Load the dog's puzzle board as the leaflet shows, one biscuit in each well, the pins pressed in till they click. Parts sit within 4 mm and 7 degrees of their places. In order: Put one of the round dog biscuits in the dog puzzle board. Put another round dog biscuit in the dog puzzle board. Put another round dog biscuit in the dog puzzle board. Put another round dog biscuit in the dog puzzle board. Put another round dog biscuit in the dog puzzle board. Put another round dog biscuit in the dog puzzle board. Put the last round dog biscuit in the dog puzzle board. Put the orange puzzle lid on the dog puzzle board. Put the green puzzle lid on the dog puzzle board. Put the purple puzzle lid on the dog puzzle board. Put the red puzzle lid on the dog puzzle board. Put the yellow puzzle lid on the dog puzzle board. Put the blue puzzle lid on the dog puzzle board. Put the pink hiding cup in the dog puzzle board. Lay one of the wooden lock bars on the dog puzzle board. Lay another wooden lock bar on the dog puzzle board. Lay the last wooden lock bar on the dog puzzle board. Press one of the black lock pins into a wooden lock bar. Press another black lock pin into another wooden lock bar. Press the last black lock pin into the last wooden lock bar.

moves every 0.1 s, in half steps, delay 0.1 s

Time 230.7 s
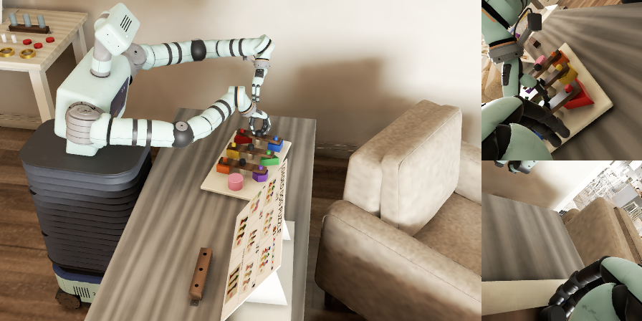C538 R517794668499600496594502535020t513522605i518555605m502555605e448752603 L515783712500600500515500599042t512488604i518434605m503433606e453752754

R477452489501488502500t500495500i500506500m500506500
R457446480503478501500t500492500i500509501m501508500
R432456466502470499500t500494500i500506501e501498417
R409468455501464502500m501504500
R397482451502462503500i500501500
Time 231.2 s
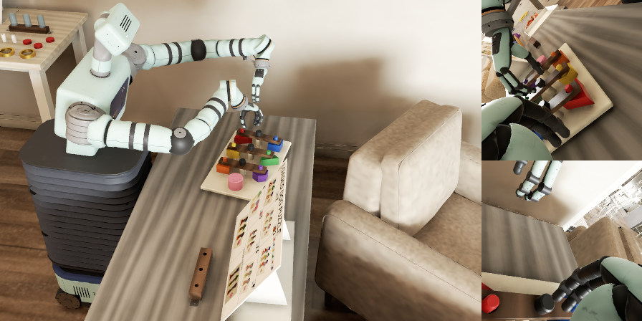C538 R500783660501600498582501557035t513516604i518562605m503563605e448751584 L515783711500600500515500599042t512488604i518434605m503433606e453752754

R394492450501462502500m501500500
R396496449501460502500
R396498449500460504500
R396498449500462504500
R398498452500462504500
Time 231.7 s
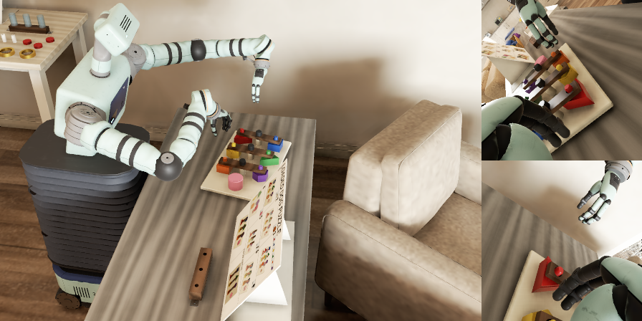C538 R475782647502600499559500580035t513515604i518563605m503563605e440755560 L515783712500600500515500599042t512488604i518434605m503433606e453753754

R412498460500466504500
R431498467500474504500
R453498477500484504500
R471498487499490503500
R485498495
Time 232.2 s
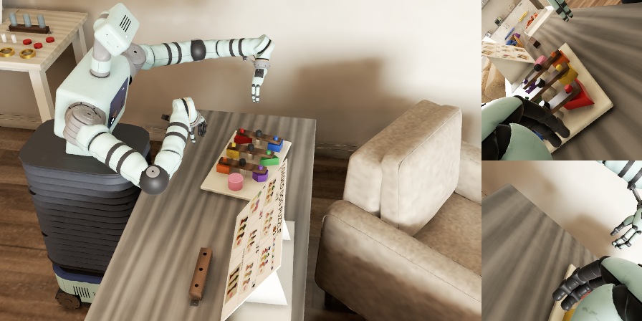C538 R459782640500600500541500591035t513515604i518563605m503563605e433756549 L515783711500600500515500599042t512488604i518434605m503433606e453753754

hold
R498498497501500502500
hold
R497498499
hold
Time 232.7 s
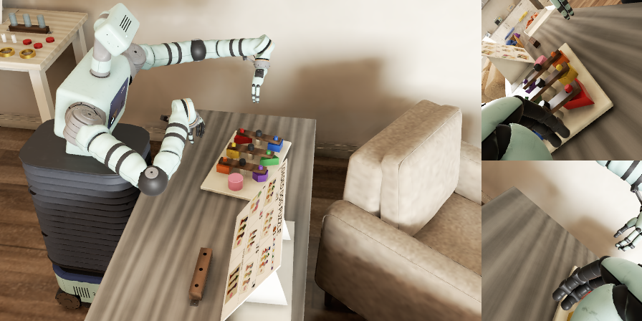C538 R459783639499600500541500591035t513515604i518563605m503563605e433756549 L515783711500600500515500599042t512488604i518434605m503433606e453753754

hold
hold
hold
hold
hold
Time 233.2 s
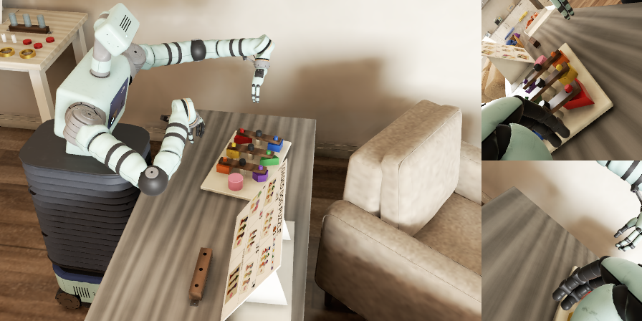C538 R459783639499600500541500591035t513515604i518563605m503563605e433756549 L515783712500600500515500599042t512488604i518434605m503433606e453753754

hold
hold
hold
hold
hold
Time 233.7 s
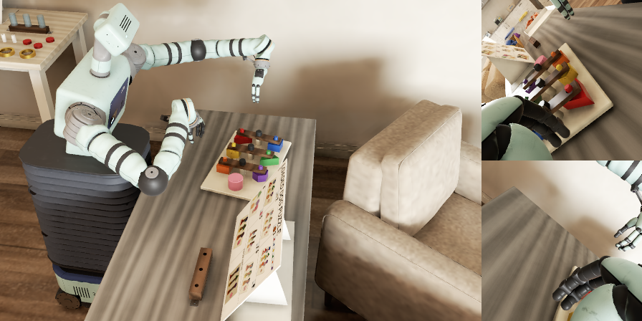C538 R459783639499600500541500591035t513515604i518563605m503563605e433756549 L515783712500600500515500599042t512488604i518434605m503433606e453753754

done
